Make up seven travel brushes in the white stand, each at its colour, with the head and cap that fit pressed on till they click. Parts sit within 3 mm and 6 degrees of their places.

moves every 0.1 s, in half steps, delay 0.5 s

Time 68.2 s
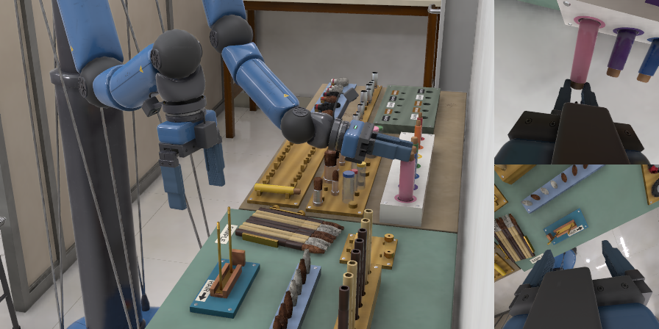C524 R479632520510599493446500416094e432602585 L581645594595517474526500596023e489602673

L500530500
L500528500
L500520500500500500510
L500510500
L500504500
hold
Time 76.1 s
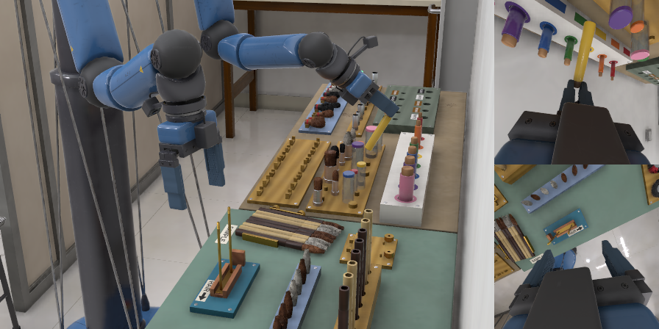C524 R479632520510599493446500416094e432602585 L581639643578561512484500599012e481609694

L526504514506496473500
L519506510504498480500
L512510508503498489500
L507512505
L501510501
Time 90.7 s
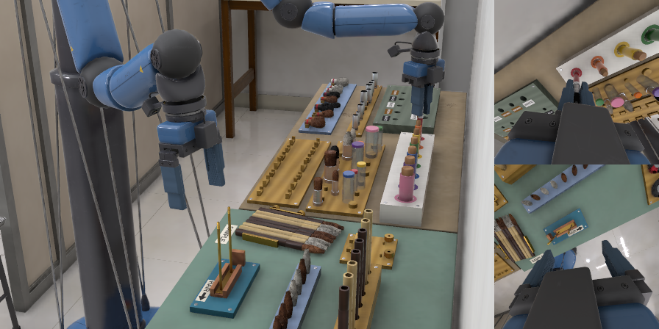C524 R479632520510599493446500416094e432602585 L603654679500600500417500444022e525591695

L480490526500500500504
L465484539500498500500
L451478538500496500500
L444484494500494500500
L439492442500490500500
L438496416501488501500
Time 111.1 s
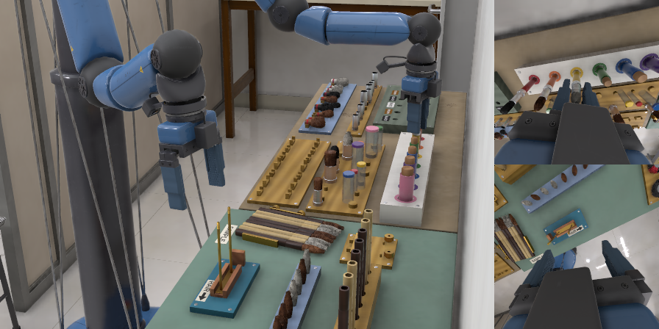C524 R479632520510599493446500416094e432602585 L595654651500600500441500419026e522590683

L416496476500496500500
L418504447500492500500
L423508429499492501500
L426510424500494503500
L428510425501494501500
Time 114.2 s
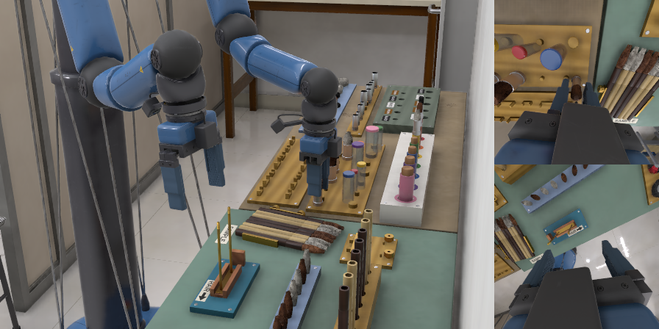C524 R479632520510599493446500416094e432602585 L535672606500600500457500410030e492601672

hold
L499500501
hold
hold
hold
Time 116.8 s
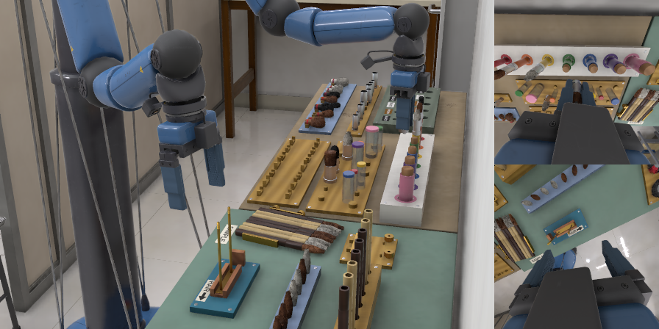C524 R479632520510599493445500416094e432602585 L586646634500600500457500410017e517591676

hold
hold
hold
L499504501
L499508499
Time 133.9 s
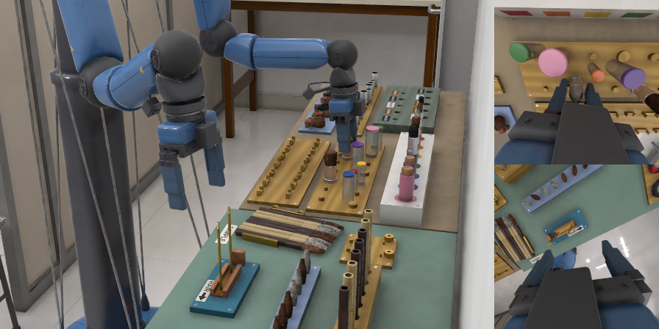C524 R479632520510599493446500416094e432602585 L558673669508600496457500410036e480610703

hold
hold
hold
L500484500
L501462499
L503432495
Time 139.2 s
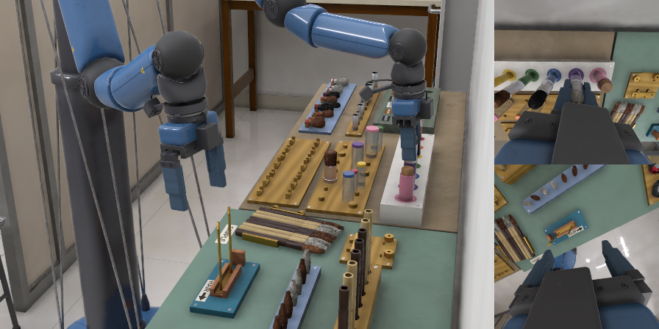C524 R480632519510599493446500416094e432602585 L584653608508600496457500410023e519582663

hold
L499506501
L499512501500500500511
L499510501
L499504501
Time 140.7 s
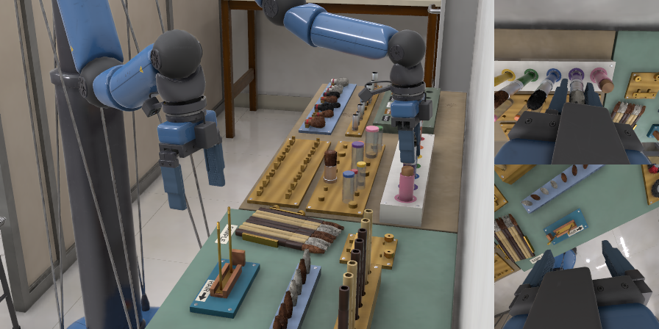C524 R479632520510599493446500416094e432602585 L584654608509600495457500410034e519582663

L416496556496490493500
L416502562495488488500
L417508564496488487500
L422510562496486487500
L433512554496488490500
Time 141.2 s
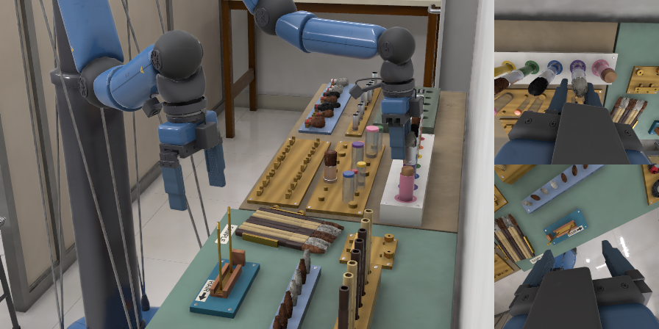C524 R480632519510599493446500416094e432602585 L577653612510599495457500410037e512590668

L445512544498490491500
L461514532499492493500
L473514521499496496500
L487514512
L497512503
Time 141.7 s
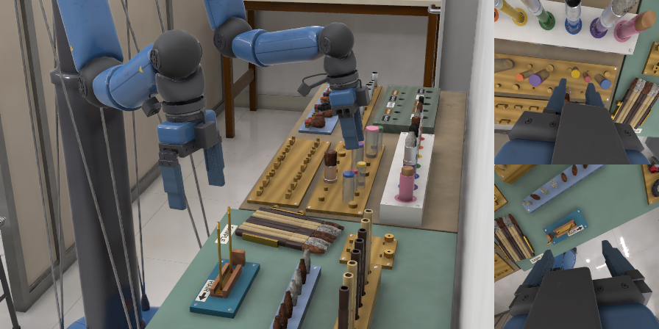C524 R479632520510599493446500416094e432602585 L555653628521598493468500405039e487607689

hold
hold
hold
L499500501
L499502501
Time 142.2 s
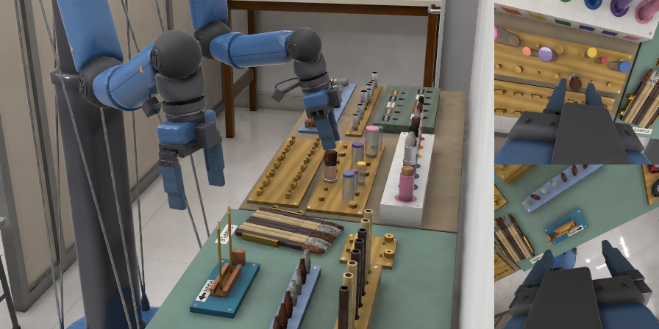C524 R479632520510599493446500416094e432602585 L545657636527596492473500404039e476610699

L500514503
L501528501
L500544500
L500554500
L499550501
L499540501
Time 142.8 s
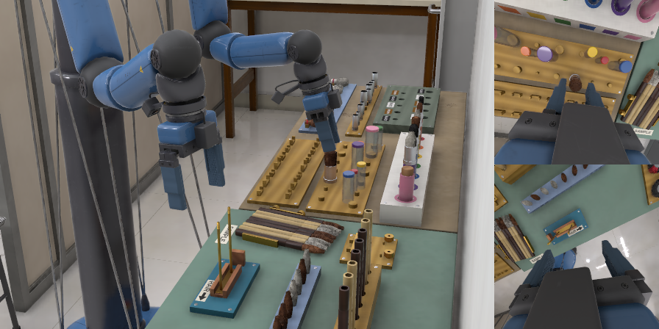C524 R479632520510599493446500416094e432602585 L545658636527596492473500404039e476610699

L499532501
L500522500500500500461
L500512500
L500508500
hold
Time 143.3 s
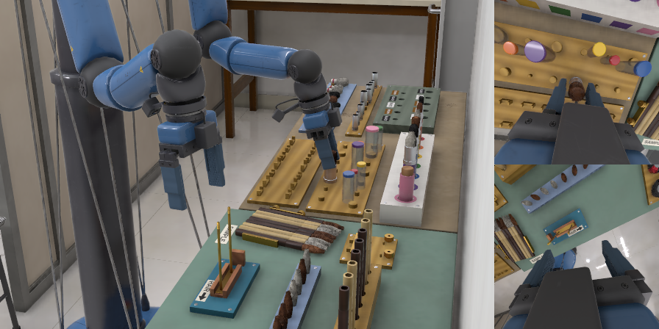C524 R479632520510599493446500416094e432602585 L545669636526596493473500404039e476610700

hold
hold
hold
hold
hold
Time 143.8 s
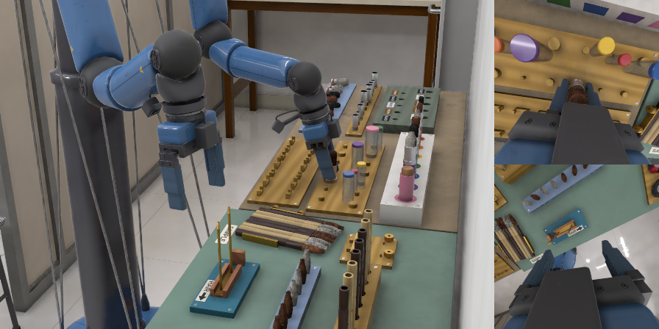C524 R479632520510599493446500416094e432602585 L545675636527596493473500404029e476610699

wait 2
L501486499
L503466495
L514438485
L521420476
L527410467
L529408463
L535408458
L539414454
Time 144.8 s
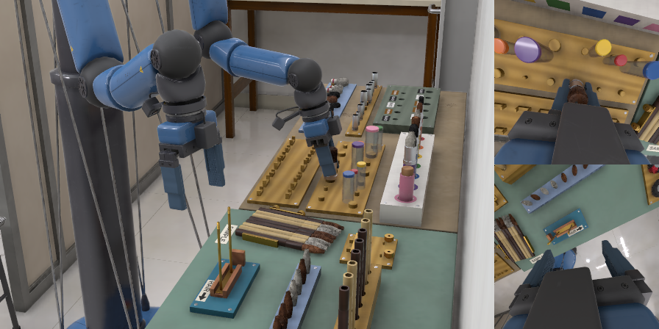C524 R479632520510599493446500416094e432602585 L545672636526596493473500404028e476610699

L547428444
L554444435
L562464428
L565484423499500499500
L565502423
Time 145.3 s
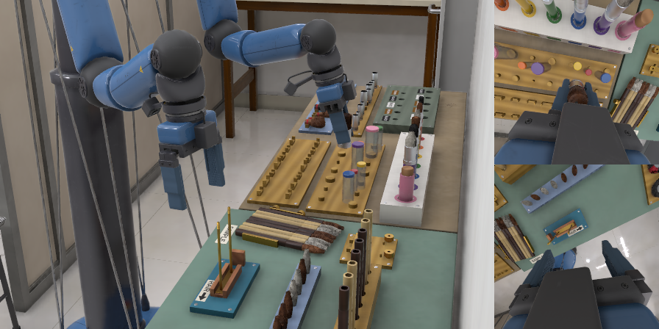C524 R479632520510599493445500416094e432602585 L553648627526596493473500404028e485607689

L561516427
L548532443
L530544462
L517544480
L508536490
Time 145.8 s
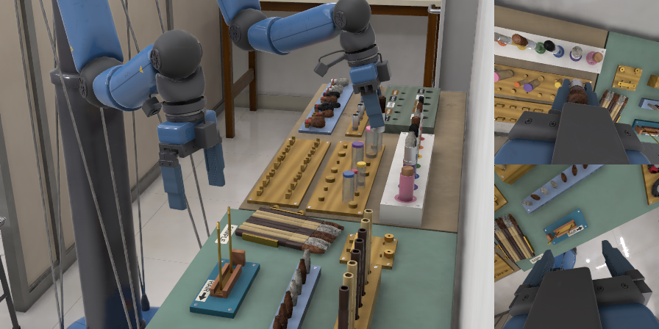C524 R479632520510599493445500416094e432602585 L568635609526596493473500404028e501597671

L501526499
L500514500
L500506500
hold
hold
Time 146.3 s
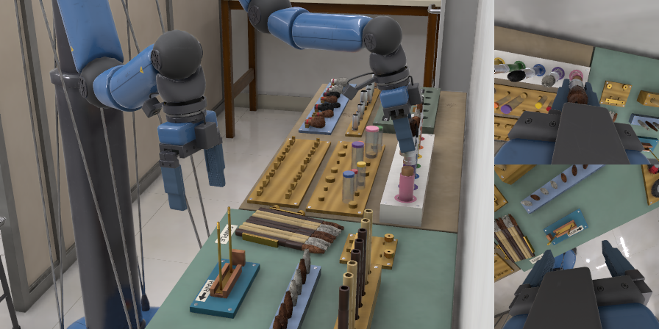C524 R479632520510599493446500416094e432602585 L580643595527596493473500404028e511585659

L497504500
L497510500
L499516499
L500520500
L499526501
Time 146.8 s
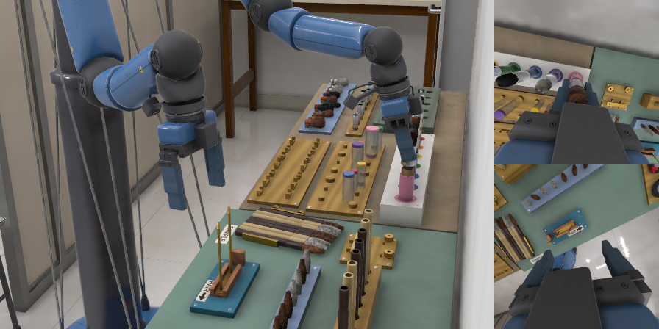C524 R479632520510599493446500416094e432602585 L580647594527596492473500404028e512584659

L497532503
L493540507
L494542508
L492550510
L492552510
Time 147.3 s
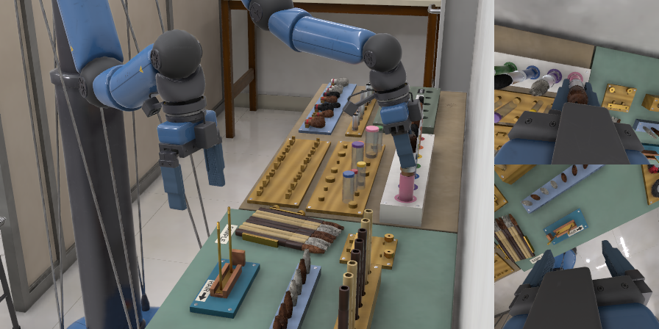C524 R479632520510599493446500416094e432602585 L580651594527596492473500404028e512584658

L492552510
hold
hold
L495532507
L498518504
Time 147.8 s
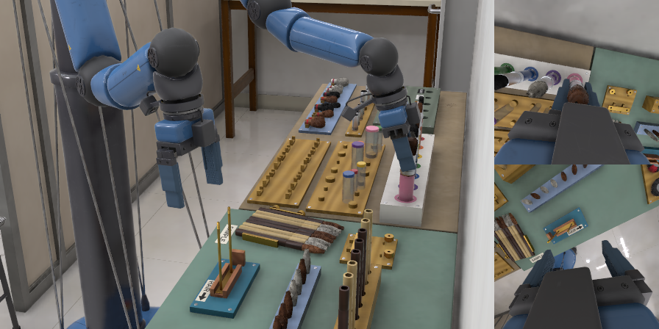C524 R478631520510599493446500416094e432602585 L580653594530595491473499404028e512583658

L500502503
L500490503
L500484503
L499484501
hold
hold
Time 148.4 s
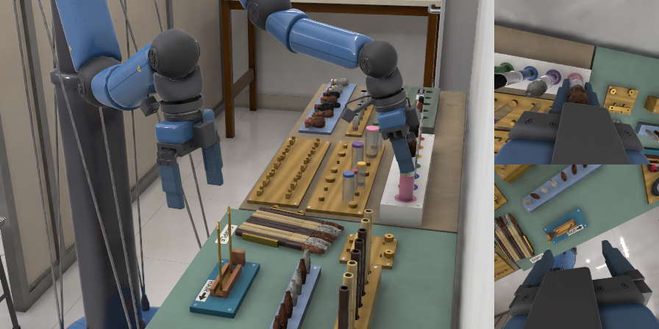C524 R479632520510599493445500416094e432602585 L580653594529595491473500404028e512584658

L499500501501500501500
hold
hold
L499508501
L499512501500500500510
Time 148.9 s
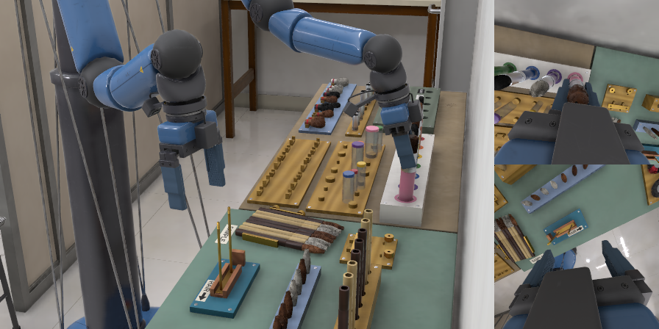C524 R479632520510599493445500416094e432602585 L580651594527596492473500404028e512584658

L499508501
L499504501
hold
hold
hold
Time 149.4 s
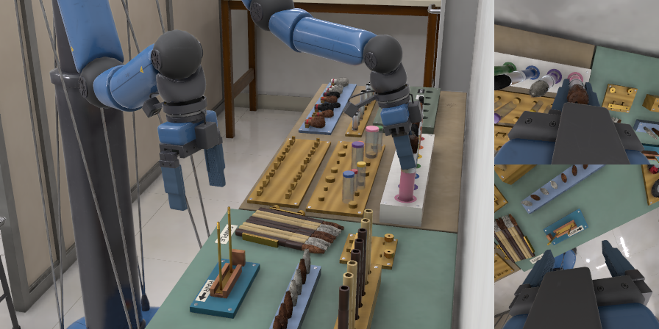C524 R479632520510599493446500416094e432602585 L580652594527596492473500404028e512583658

L500500500
hold
hold
hold
hold
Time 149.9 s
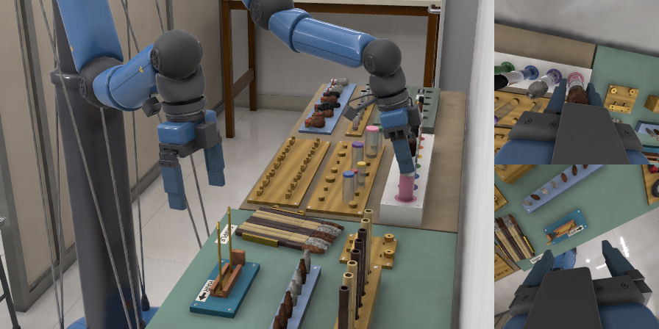C524 R479632520510599493446500416094e432602585 L580653594527596492473500404038e512583658

hold
L483496505
L467492511500498500488
L451492520501492501500
L445492528501486504500
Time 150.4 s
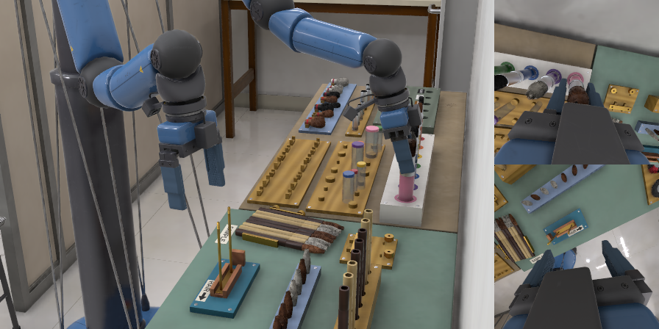C524 R479632520510599493446500416094e432602585 L580653594527596492473500404038e512583658

L453498531501476507500
L467506529502468511500
L476510530502466511500
L479512530501464513500
L479512530501464513500
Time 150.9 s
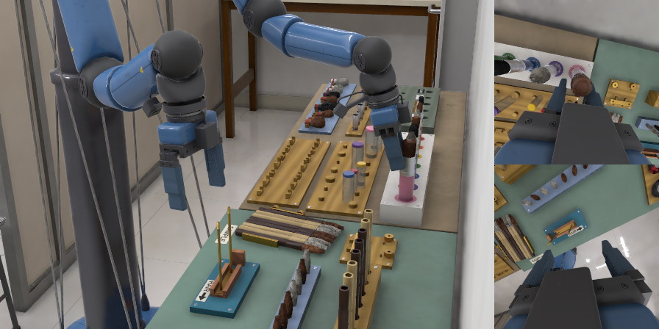C524 R479632520510599493446500416094e432602585 L574652596526596493475500403038e507589662

L478512533499464511500
L480512534497464511500
L481512533497464511500
L483514532497466511500
L483514529497468511500
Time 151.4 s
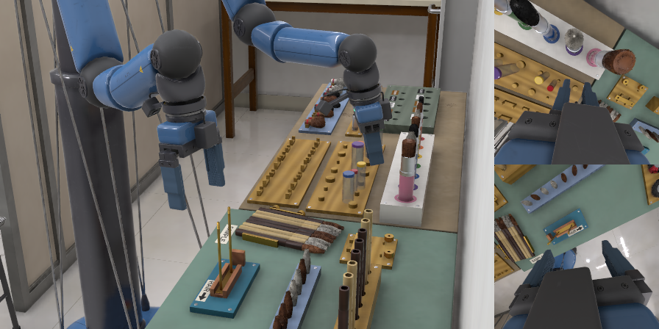C524 R479632520510599493446500416094e432602585 L564653605518598501504500400026e503594666

L486514526497470508500
L487512522495474507500
L491512516497482505500
L494512511498488504500
L497512505
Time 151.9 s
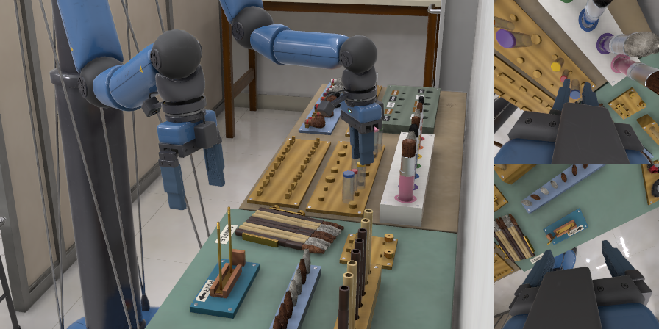C524 R479632520510599493446500416094e432602585 L559657614507600502537500407026e501597672

L499512501
hold
hold
hold
hold
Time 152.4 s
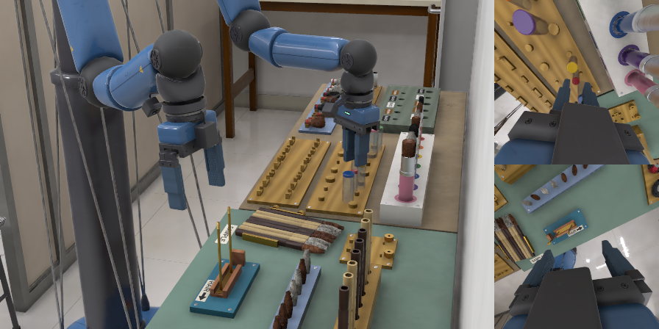C524 R479632520510599493445500416094e432602585 L556661619500600500556500417026e500600676

L500514500
L500528500
L500536500
L500538500
L500532500
L500522500500500500474
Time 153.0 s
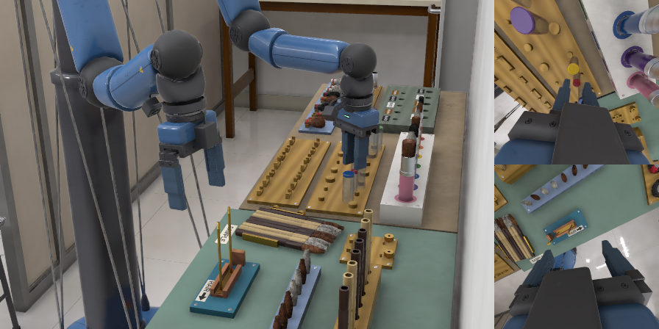C524 R479632520510599493446500416094e432602585 L556662619500600500556500417026e500600676

L499514501
L499510501
hold
hold
hold
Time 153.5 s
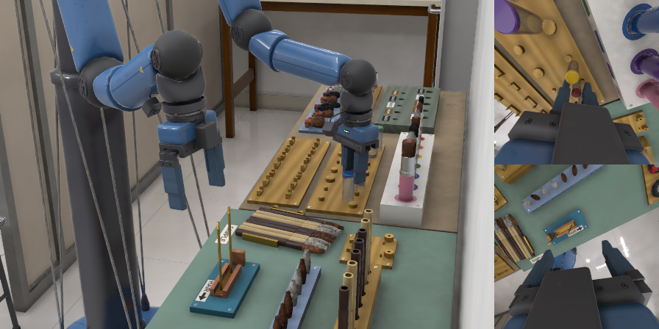C524 R479632520510599493446500416094e432602585 L556671619500600500556500417026e501599675

L499504501500500500500
hold
hold
L500488503
L500466503500502500500
L503436503500510500500
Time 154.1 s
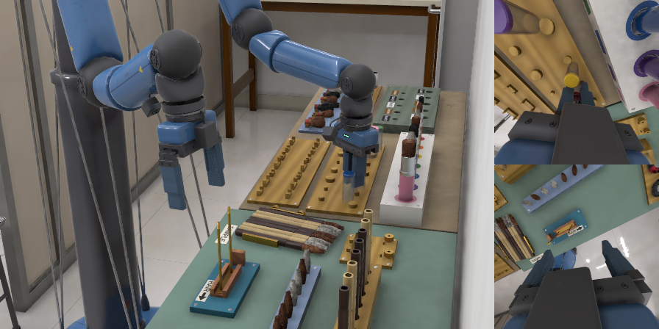C524 R479632520510599493446500416094e432602585 L556673619500600500556500417015e501599675

L505414506500516500500
L505402509501518501500
L509398513501520501500
L520402525500522500500
L532412541501522501500
L548434559501520501500
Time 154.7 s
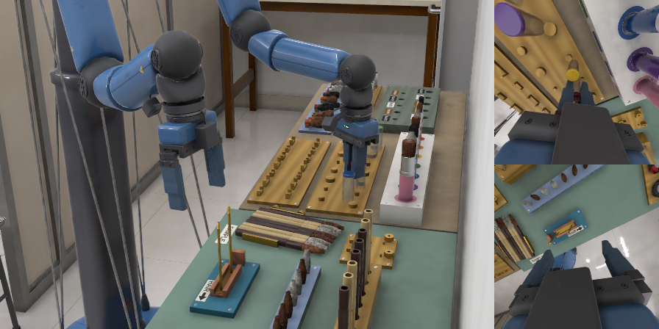C524 R479632520510599493446500416094e432602585 L556666619500600500554500416015e500600676

L558456574500520500500
L562476581500520500500
L564488583501520499500
L566494583501520499500
L566496583501522499500
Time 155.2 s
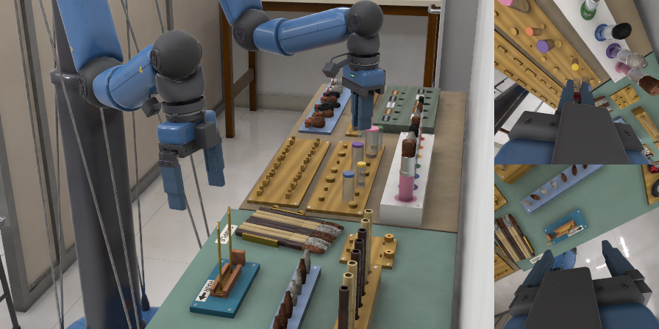C524 R479632520510599493446500416094e432602585 L560640625500600500536500407015e502599677

L565496581500522500500
L564496583500520500500
L564494583501520499500
L562496578501520499500
L554498569501516499500
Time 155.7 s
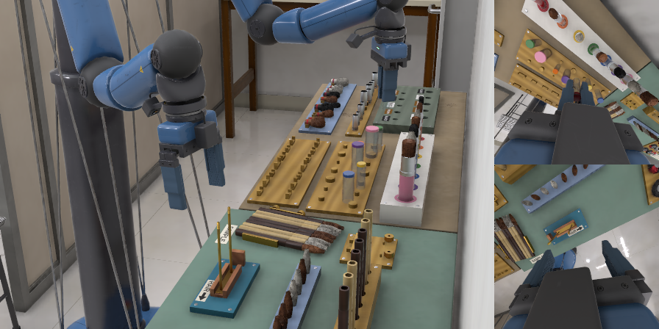C524 R479632520510599493446500416094e432602585 L578633647500600499518499402015e511597684

L544502558501514499500
L529508538500510500500
L517512522500504500500
L509512510
L503510503
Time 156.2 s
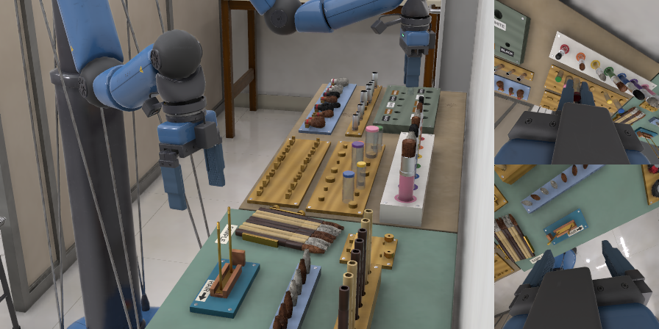C524 R479632520510599493446500416094e432602585 L595632669500600500498500400015e521593692

hold
hold
L500500500
hold
L500500500500502500500
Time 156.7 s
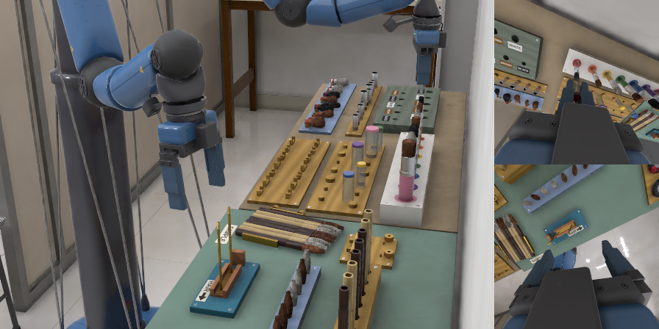C524 R479632520510599493446500416094e432602585 L603634679500600500491500400015e526590695

L500502500
L500508500
L500514500
L500520500
L500528500
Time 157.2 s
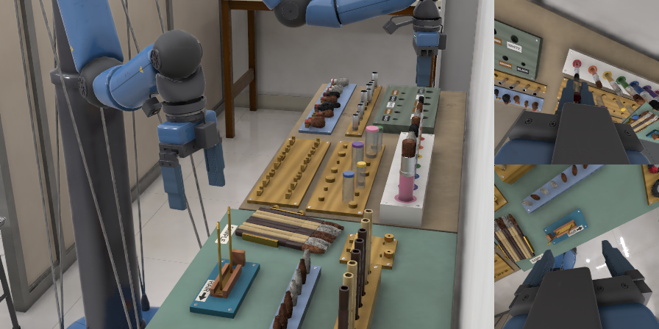C524 R479632520510599493446500416094e432602585 L603635679500600500491500400015e526590695

L500536500
L500538500
L499538501
L497534500
L496530501
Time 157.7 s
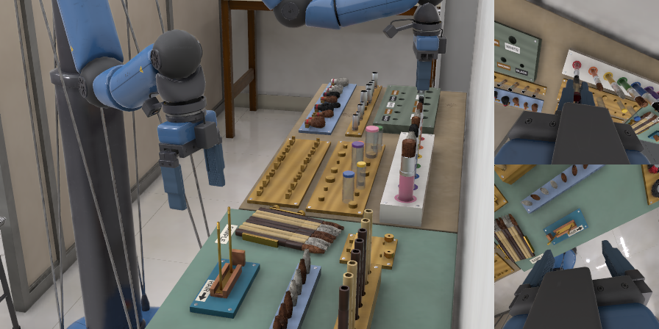C524 R479632520510599493446500416094e432602585 L603638679500600500490500401015e526590695

L496528501
L494538503
L494544503
L494548503
L494550503
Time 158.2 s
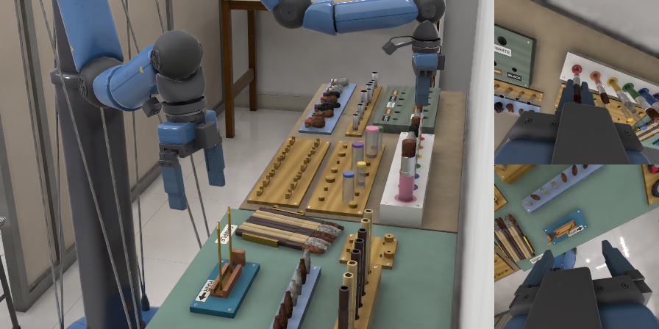C524 R479632520510599493446500416094e432602585 L603649679500600500490500401015e525591695

hold
hold
hold
L496518501
L500510500
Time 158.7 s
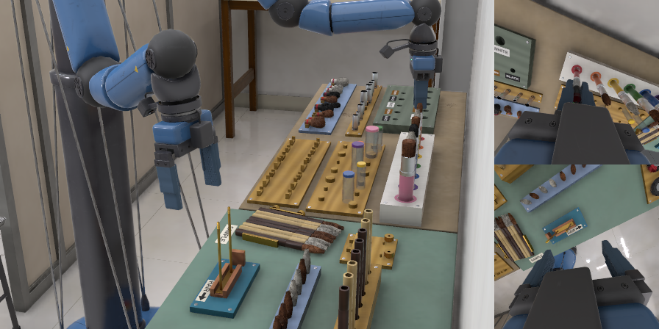C524 R478632520510599493445500416094e432602585 L602650679502600500490500401016e525591695

hold
hold
L499508501
hold
hold
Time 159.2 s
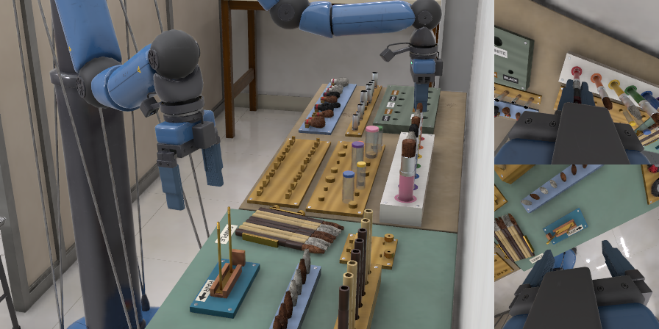C524 R479632520510599493445500416094e432602585 L603652679502600500490500401015e524591695

L499498501
L500488500
L500486500
L500488500
hold
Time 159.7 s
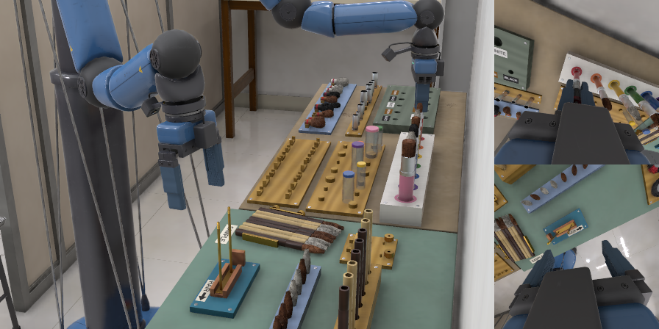C524 R479632520510599493445500416094e432602585 L603652679500600500490500401015e525591695

hold
hold
hold
L500508500
L500514500500500500510
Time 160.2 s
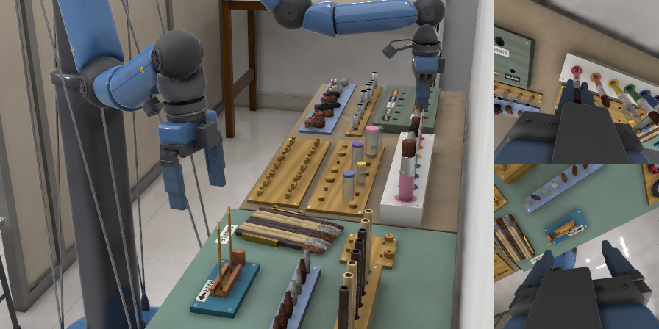C524 R480632520510599493446500416094e432602585 L603650679500600500490500401015e525591695

L500510500500500500509
hold
L499500501
hold
hold
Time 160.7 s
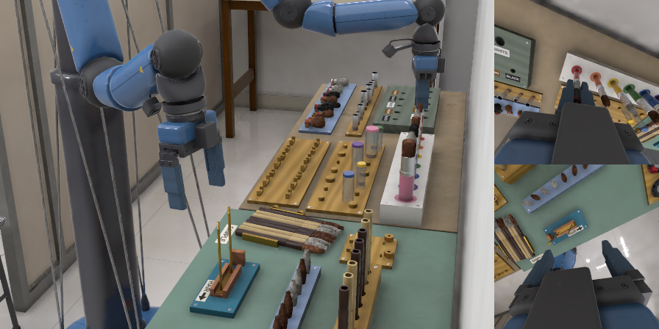C524 R479632520510599493446500416094e432602585 L603650679500600500490500401015e525591695

L500500500
hold
hold
hold
hold
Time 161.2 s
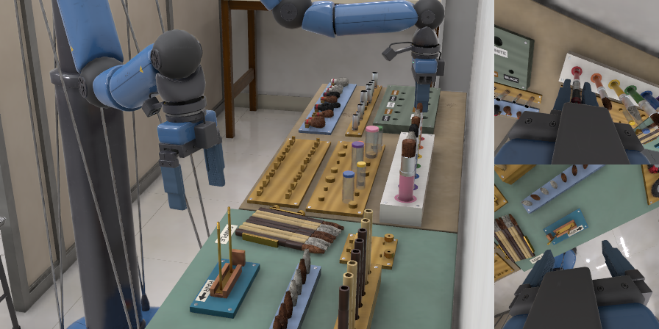C524 R479632520510599493446500416094e432602585 L603651679500600500490500401024e525591695

hold
hold
hold
hold
hold
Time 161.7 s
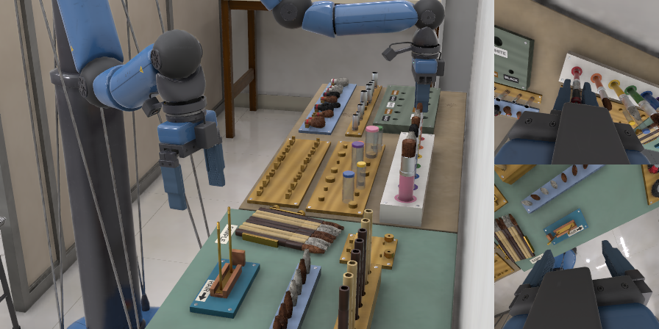C524 R479632520510599493446500416094e432602585 L603651679500600500490500401024e525591695

L483496502
L464492502500502500504
L446492500500506500500
L438492494500514500500
L443500487500524500500
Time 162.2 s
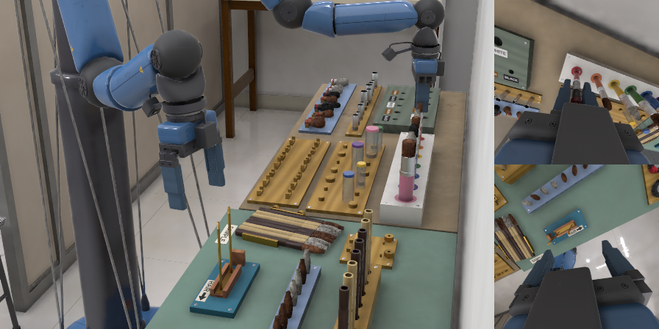C524 R479632520510599493446500416094e432602585 L603651679500600500490500401024e525591695

L453506480500532500500
L460508479500536500500
L463510477500538500500
L464512475500538500500
L464512475500536500500
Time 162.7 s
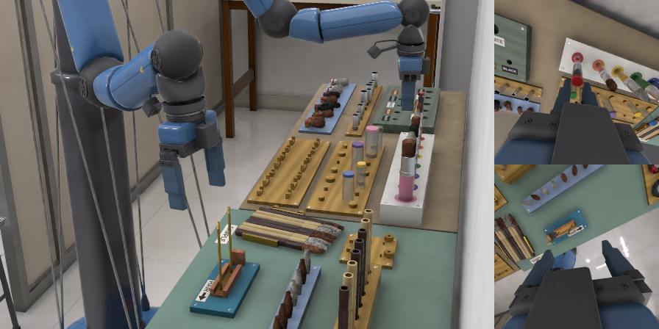C524 R479632520510599493446500416094e432602585 L593650679500600500484500401024e515598696

L466512474500536500500
L466512474501538501500
L466512474500538500500
L466514474499536501500
L466514474499536501500
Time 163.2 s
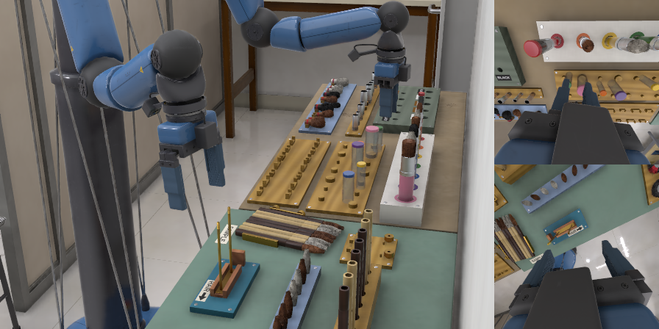C524 R479632520510599493445500416094e432602585 L581652673501600500452500412028e505603696

L467514476500536500500
L473512479500530500500
L475512482500524500500
L482512486500518500500
L488512492500512500500
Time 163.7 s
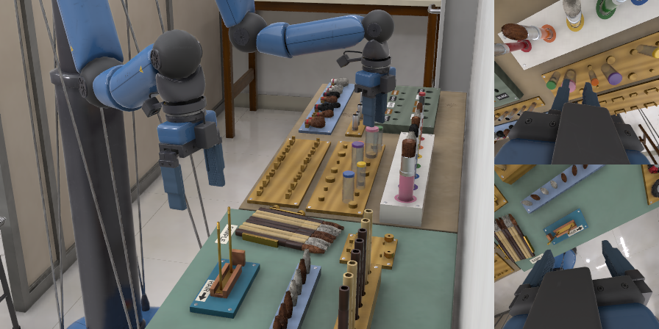C524 R479632520510599493445500416094e432602585 L572656666500600500425500434028e498605695

L493512495500506500500
L499512499
hold
hold
hold
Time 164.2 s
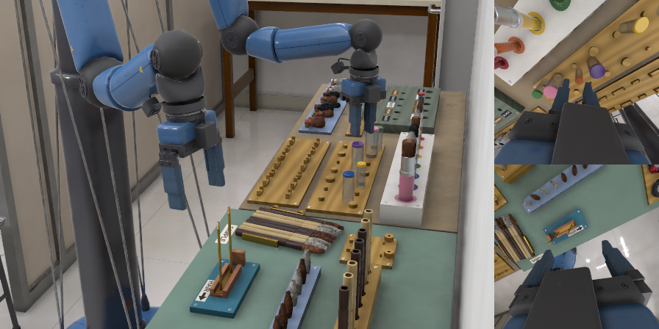C524 R479632520510599493446500416094e432602585 L565659660500600500410500457028e493607695

hold
hold
L500514500
L499528499
L497536500
L499538501
